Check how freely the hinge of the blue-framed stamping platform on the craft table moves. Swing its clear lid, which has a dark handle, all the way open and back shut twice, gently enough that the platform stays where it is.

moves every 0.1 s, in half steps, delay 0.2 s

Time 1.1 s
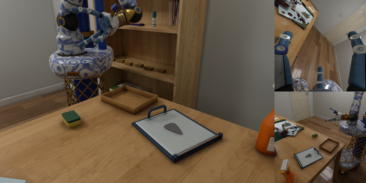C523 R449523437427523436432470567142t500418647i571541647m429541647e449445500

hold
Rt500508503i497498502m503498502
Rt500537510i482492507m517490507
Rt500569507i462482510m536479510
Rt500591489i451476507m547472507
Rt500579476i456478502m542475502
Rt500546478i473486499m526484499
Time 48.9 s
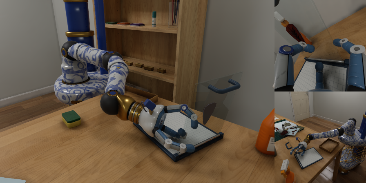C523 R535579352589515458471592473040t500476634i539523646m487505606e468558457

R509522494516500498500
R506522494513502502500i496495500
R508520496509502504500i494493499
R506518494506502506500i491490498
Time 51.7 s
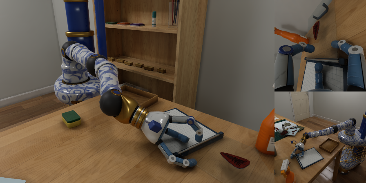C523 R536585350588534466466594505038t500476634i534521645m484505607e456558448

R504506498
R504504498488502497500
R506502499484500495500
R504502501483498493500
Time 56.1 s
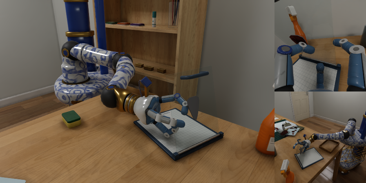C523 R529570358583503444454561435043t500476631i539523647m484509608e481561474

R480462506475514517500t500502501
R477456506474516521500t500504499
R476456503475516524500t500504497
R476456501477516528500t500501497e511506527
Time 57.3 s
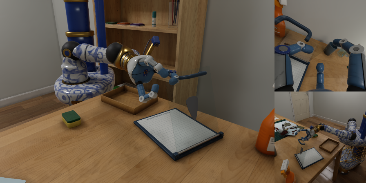C523 R519546363554517418417494445043t500474629i539523647m484510608e489560492

R564512556494526524500t500502504
R554518550504522508500t500498504
R539520540516520487500t500495504
R528520530524518478500t500493502e502444530
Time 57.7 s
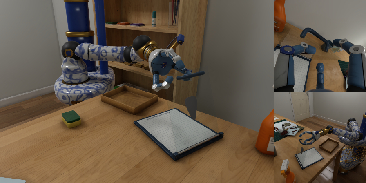C523 R531548375535523409410482461041t500478633i539523647m484510608e493557507

R521518523529514478500t500493500
R511516517534508481500t500495498
R507518512536500485500t500498498
R498518513534490491500t500503497
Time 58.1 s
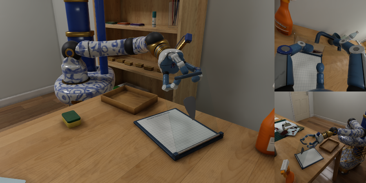C523 R535552379531535412405502468045t500472633i539523647m484510608e492547511

R492518516529480495500t500508496
R487514523519470496500t500512495
R486512529512464496500t500507499
R481514533504464491500t500500504i501499499e497486501
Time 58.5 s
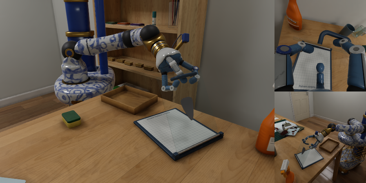C523 R534556383544550425411514457041t500478629i539523647m484510608e490536509

R477518531498464484500t500495506e502506501
R476520530497466479500t500495505e502508494
R474522528499468476500t500497503i502499500
R476524530503470473500t500498502i502500500
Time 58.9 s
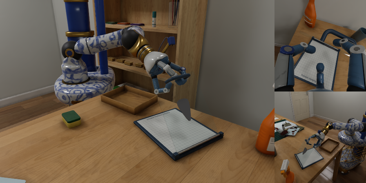C523 R530559391566544440427522436041t500477633i539522646m484510608e490535510

R477522531509474472500i501502501e499510473
R481520533518484473500t500499501i501503501e502518482
R486520532524496475500i500504502e501506498
R494520527529506478500i499503501e500490512
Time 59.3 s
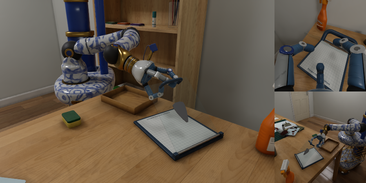C523 R526564398583532454444540427043t500475635i540522647m484510608e490537506

R499518523531512482500i498502501
R500516519530518484500i498499500
R503516517529524488500i499496499
R504516512527526491500i501494497
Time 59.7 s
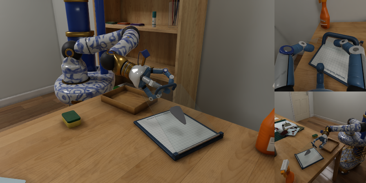C523 R525567403584529454447562442043t500475636i537525648m484510608e490534511

R503516509528526494500i504494497
R504514508527528496500i506495497e488464533
R504514508528528497500i508499499e482454527
R504516505528526497500i507504501e482458520
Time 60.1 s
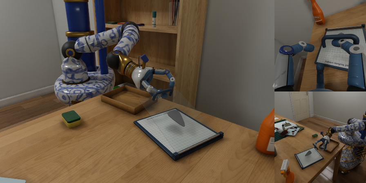C523 R526571405575535444442575468042t500475636i539518645m484510608e488528518

R505516503527526496500i503508503
R503516502524526497500i496509503
R504514501523522498500i492507503
R503512499518518498500i490503502
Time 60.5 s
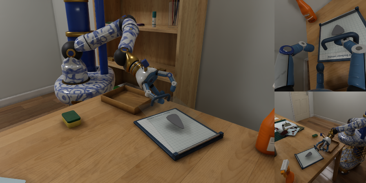C523 R527575406565544439441581495046t500475636i542526647m484510608e485520521

R503512499514514497500i491495501
R502510501509510497500i495486499
R500508500508508498500i502485498
R503508499507506500500i509489497
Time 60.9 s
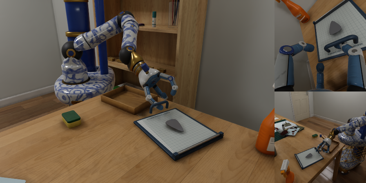C523 R527578406560549437444582511041t500475636i532526648m484510608e483517521

R503506499506504499500i513492496
R500506500504504498500i512496496
R498506499503504499500i511503498
R499504497503504499500i506512500
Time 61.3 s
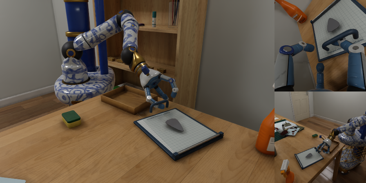C523 R527579406558551437445582517043t500475636i542514644m484510608e483516520

R499504497503504499500i500516502
R500504500503504499500i492511503
R500504500503502499500i487508503
R500502500503502499500i490502503
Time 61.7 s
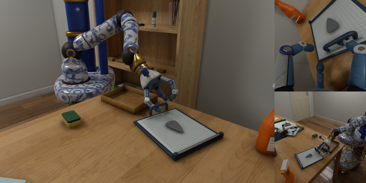C523 R527581405556553436446582520049t500475636i544530646m484510608e483515520

R501504498503504499500i494493501
R503508499503504499500i497486499
R500508500503502499500i499484498
Rt500501500i503489497
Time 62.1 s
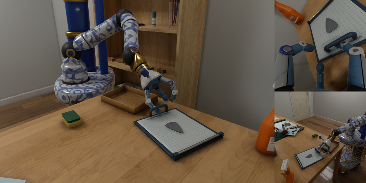C523 R527582405555554436447582523042t500475636i535525648m484510608e482515519

R500498500i506496498
Ri508504499
Ri510511500
Ri509515500
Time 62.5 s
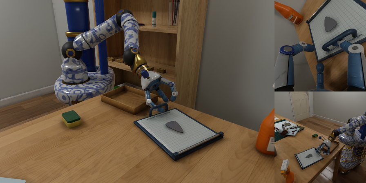C523 R527582405555554436448582524041t500476636i539517645m484510608e482515519

Ri506514501
Ri499505501
R496500502502502501500i492496502
R493502503i491494501
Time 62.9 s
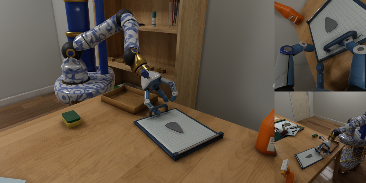C523 R527582405555554436448582524049t500476636i546529646m484510608e482515519

R491500506504502501500
R488496507511504502500i495498501
R485494505512504503500i497499501
R484492506512504503500
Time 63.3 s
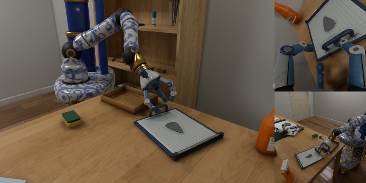C523 R525582406552558438447580530042t500476636i537524648m484510608e480511518

R477470509514502507500e454438482
R470438514518500509500e433418482
R465414513516500508500e431426495
R467406510513500509500e447450511
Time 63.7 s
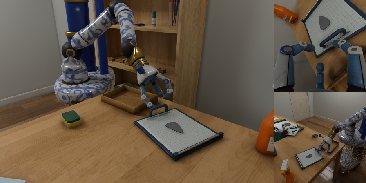C523 R520575408549566443445574537041t500476636i536523648m484510608e471498515

R470406509512500508500e465470520
R472408510510500507500e476480522
R476422508507500504500
R482442505505500503500
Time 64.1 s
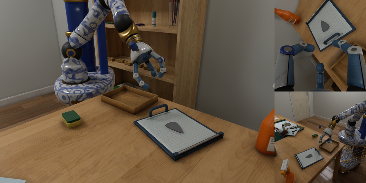C523 R514556411546572448441568543041t500476636i536523648m484510608e461490519

R492466502
hold
R500498500
hold
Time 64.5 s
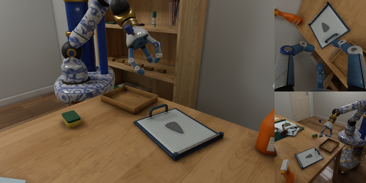C523 R511548412545574450440566545041t500476636i536523648m484510608e459489520

Rt500500499
Rt500496502i503502501m498501508
Rt500481510i514507502m487508527
Rt500458514i526513501m464521538
Rt500451508i530515497m450529529
Rt500462501i523511496m461522513
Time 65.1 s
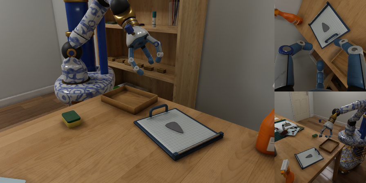C523 R511548412545574450440566545072t500457646i548530651m471517635e459489520

Rt500480497
Rm491505498
hold
Ri501501500m497502499
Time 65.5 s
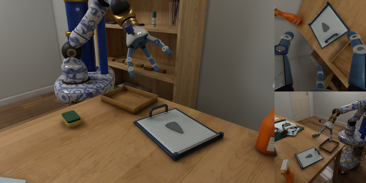C523 R511548412545574450440566545142t500419647i570540647m432539648e459489520

hold
hold
hold
hold
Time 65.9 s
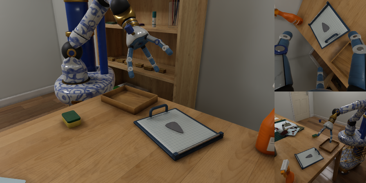C523 R511548412545574450440566545142t500418647i571541647m429541647e459489520

hold
hold
hold
hold
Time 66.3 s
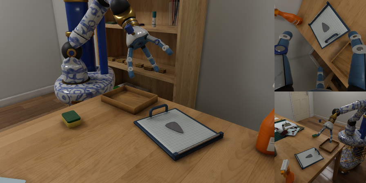C523 R511548412545574450440566545142t500418647i571541647m429541647e459489520

done
